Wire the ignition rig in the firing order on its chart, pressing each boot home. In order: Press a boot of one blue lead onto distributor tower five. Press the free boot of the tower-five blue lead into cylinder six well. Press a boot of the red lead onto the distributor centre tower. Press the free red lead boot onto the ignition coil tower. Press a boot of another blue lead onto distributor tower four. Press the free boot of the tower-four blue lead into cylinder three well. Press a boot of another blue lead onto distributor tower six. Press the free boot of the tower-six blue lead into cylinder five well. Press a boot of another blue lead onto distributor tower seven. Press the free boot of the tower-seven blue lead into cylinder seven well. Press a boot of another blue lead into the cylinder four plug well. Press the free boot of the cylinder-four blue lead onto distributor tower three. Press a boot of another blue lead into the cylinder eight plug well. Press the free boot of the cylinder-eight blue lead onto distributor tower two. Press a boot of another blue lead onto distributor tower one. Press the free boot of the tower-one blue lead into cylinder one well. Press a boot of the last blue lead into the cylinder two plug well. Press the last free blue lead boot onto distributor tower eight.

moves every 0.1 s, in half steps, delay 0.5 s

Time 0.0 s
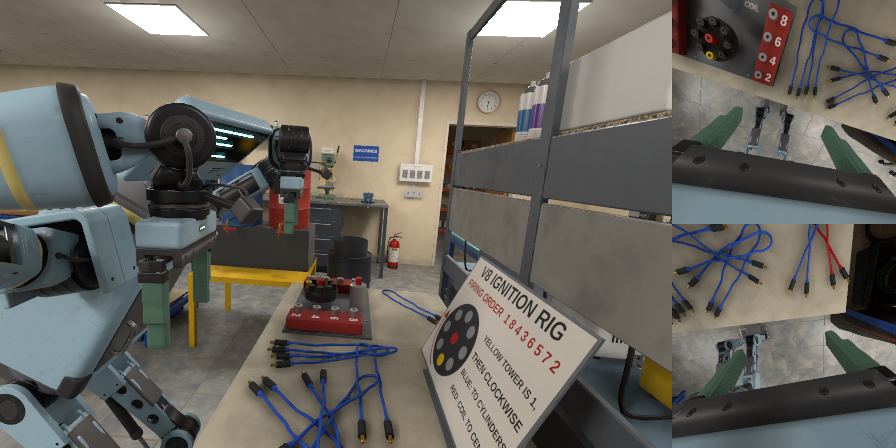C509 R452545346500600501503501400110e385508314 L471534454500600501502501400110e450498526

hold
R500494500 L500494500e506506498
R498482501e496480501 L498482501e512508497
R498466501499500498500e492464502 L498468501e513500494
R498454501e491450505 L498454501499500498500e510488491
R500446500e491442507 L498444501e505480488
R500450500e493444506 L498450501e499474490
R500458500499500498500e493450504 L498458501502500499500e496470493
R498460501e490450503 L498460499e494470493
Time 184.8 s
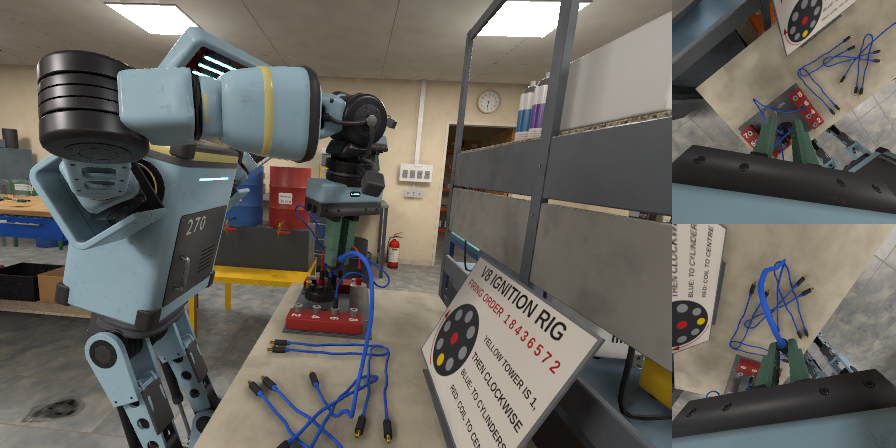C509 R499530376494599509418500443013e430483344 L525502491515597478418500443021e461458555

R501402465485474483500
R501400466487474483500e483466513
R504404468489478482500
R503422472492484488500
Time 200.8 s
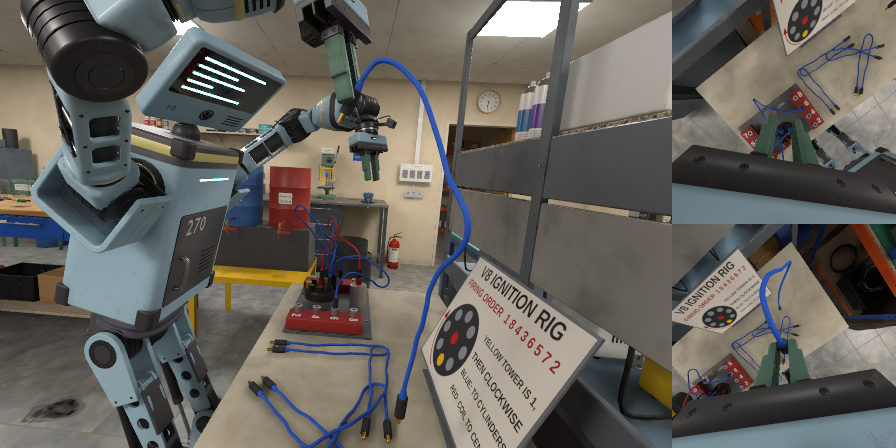C509 R501475357523597487452500412013e424464351 L525502491515597478418500443021e461458555

hold
hold
hold
hold
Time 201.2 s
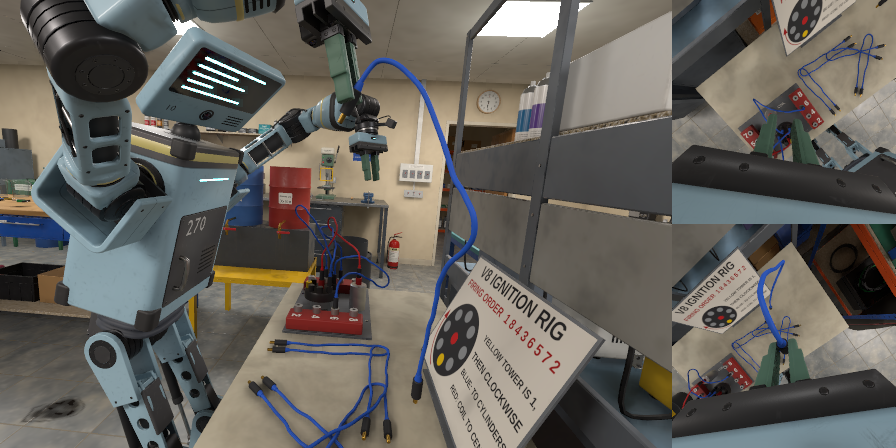C509 R501475357523597487452500412013e424464351 L525502491515597478418500443021e461458555

hold
hold
hold
hold
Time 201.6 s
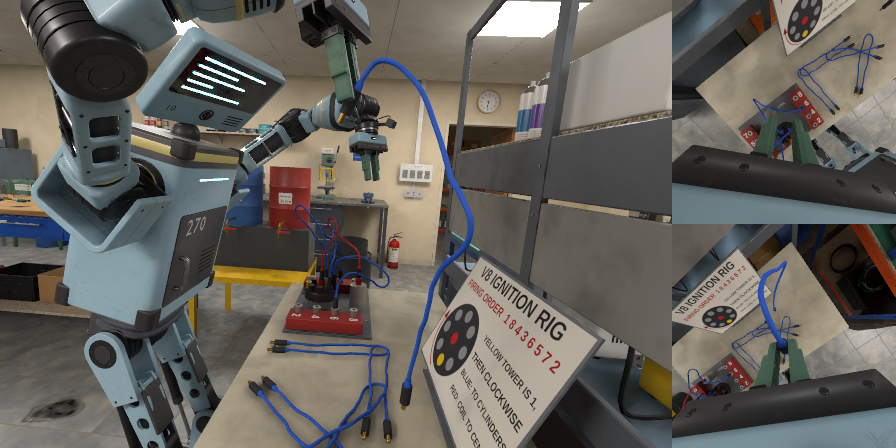C509 R501475357523597487452500412013e424464351 L525502491515597478418500443021e461458555

hold
hold
hold
hold
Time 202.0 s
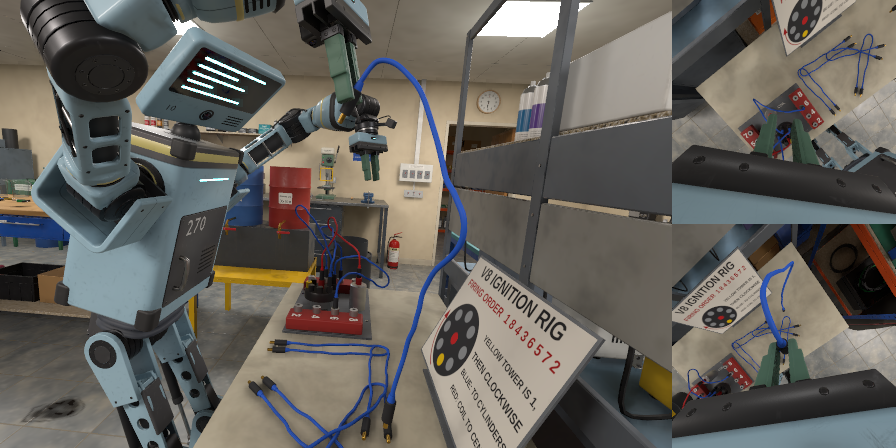C509 R501475357523597487452500412013e424464351 L525502491515597478418500443021e461458555

hold
hold
hold
hold
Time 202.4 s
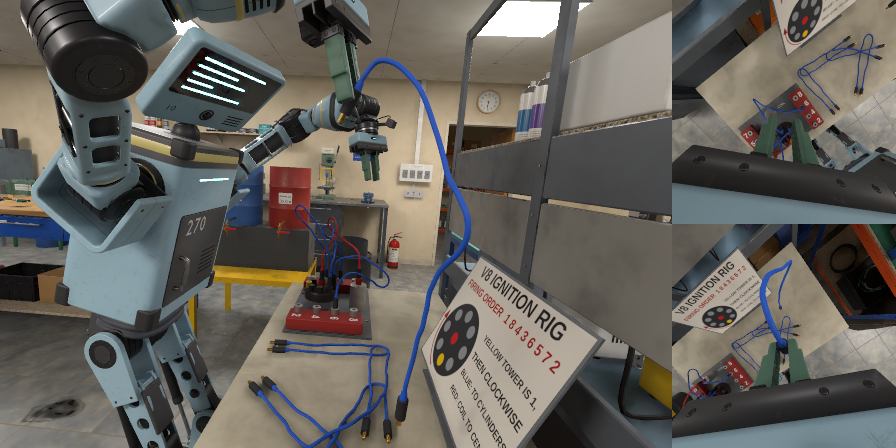C509 R501475357523597487452500412013e424464351 L525502491515597478418500443021e461458555

hold
hold
hold
hold
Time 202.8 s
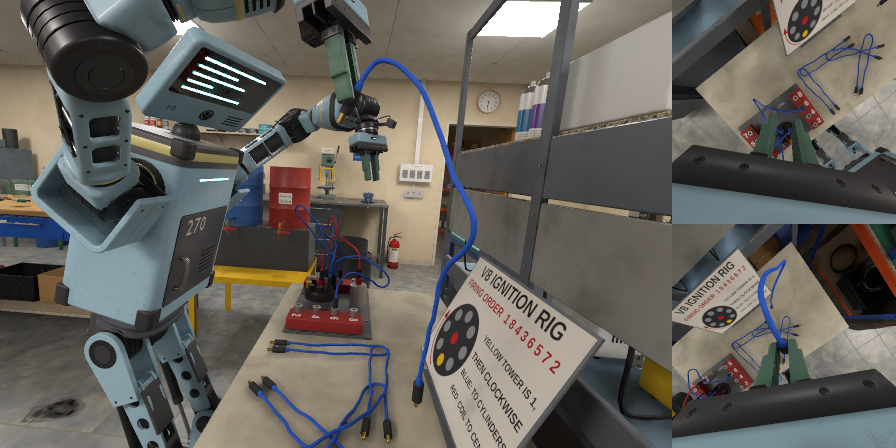C509 R501475357523597487452500412013e424464351 L525502491515597478418500443021e461458555

R488516516500498500500
R474534534500496500500
R467544545500494500500
R462548550502492501500e472518473
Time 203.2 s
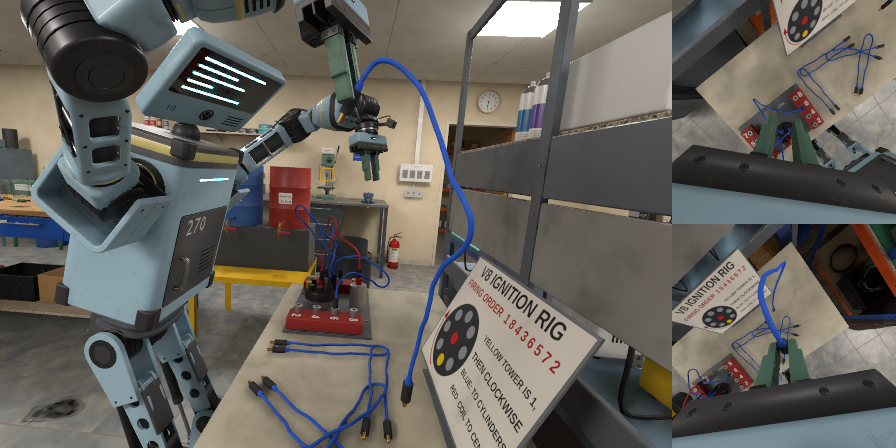C509 R501475357523597487452500412013e424464351 L525502491515597478418500443021e461458555

R461550552503490503500
R461550554503490503500
R463554554501490504500 L500504500
R462552552501490504500
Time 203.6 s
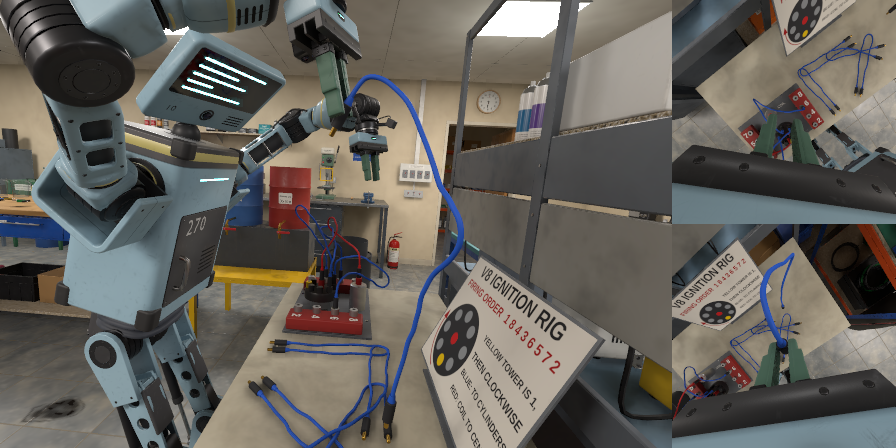C509 R496481363523596488455499411013e420467347 L525502491514597478418500443021e461458555

R462552552503492503500
R462552552503492503500
R467552555501492502500e494508493
R474552557501494502500e502500501
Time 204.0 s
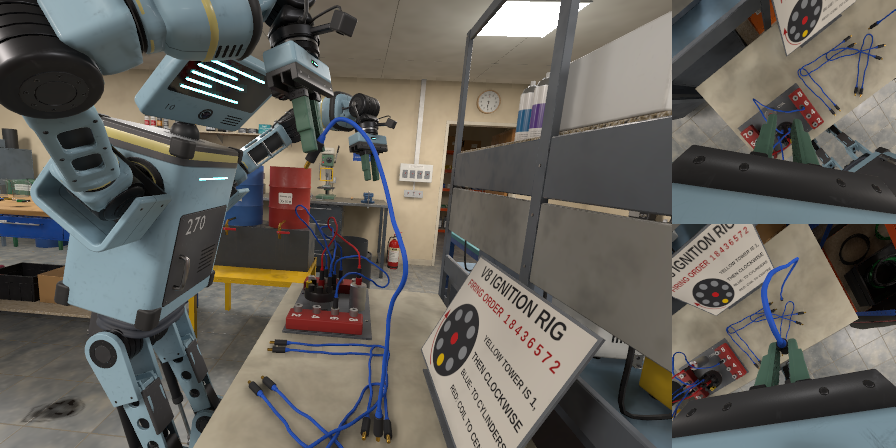C509 R488492373522597490460500408013e416471343 L525502491514597478418499443021e461458555

R487554560501496502500
R498554561502494499500
R504554561502494499500
R506556560500494500500
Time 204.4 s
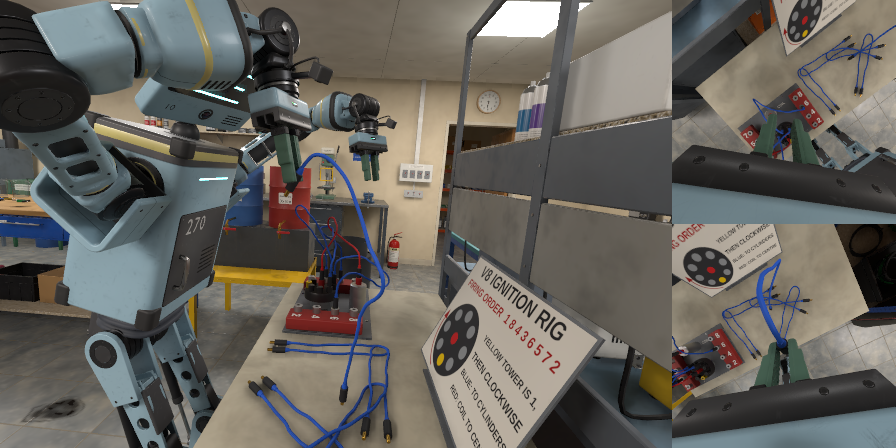C509 R480503385521598492467500406013e414475340 L525502491515597478418500443021e461458555

R507556562500492500500
R509554562500492500500e543490529
R509554562500492500500e544490531
R507554562502492499500e546496533
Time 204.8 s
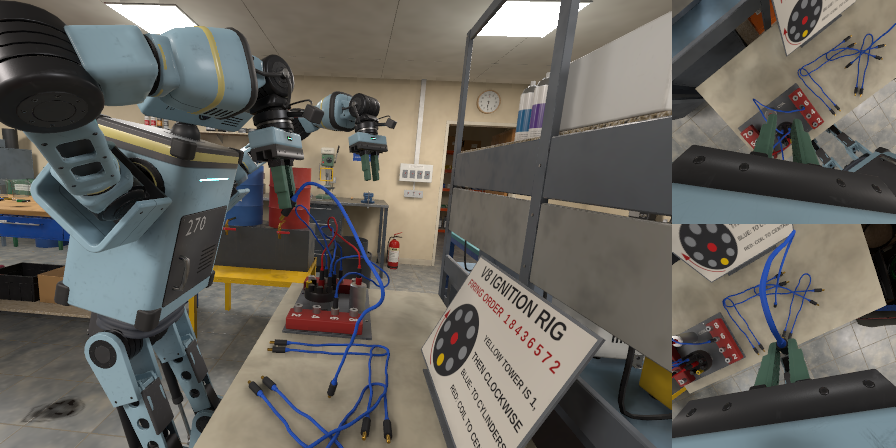C509 R477517400520598494471500404013e419475342 L525502491515597479418500443021e461458556

R506556560502492499500e549502534
R508552560501494498500
R506550550500496500500
R506534544499496498500
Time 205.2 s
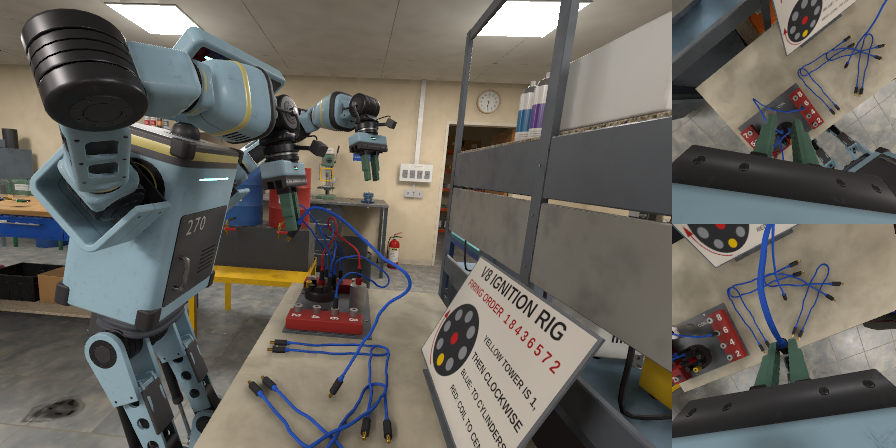C509 R478528412520598494476499403013e427473347 L525502491515597479418500443021e461458555

R506518552
R508504566500496494500
R511500586498490484500e541478574
R516500602496486476500e543472594
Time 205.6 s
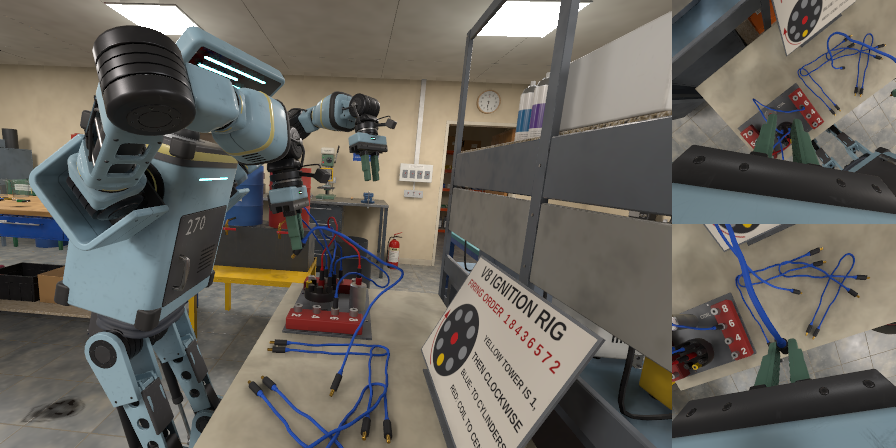C509 R479540425520598496481500402013e438473355 L525502491514597479418500443021e461458555

R515504608496484472500e540476599
R515508608498482471500e534482599
R515514606500482471500e530492600
R517516605500482471500e526502603
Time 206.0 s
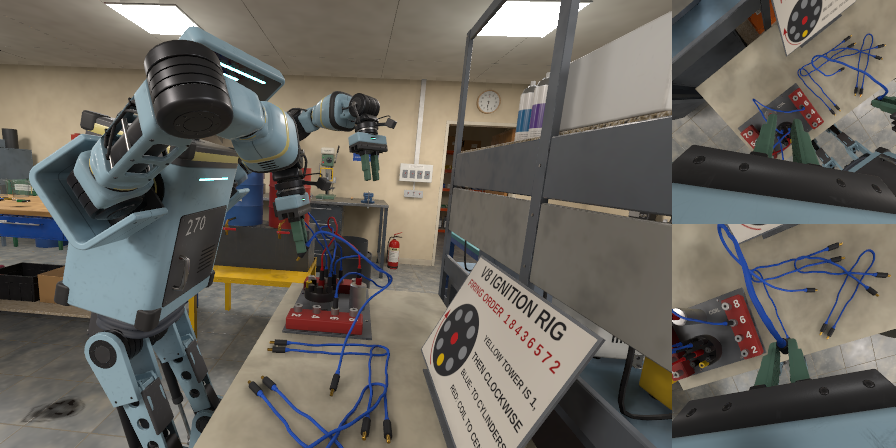C509 R481544438524597496484500401013e447473365 L525502491515597479418500443021e461458555

R516524603500482471500e522510604
R516530602502482470500e519520600
R515530598503482472500e514524594
R514538589503484474500e511534590
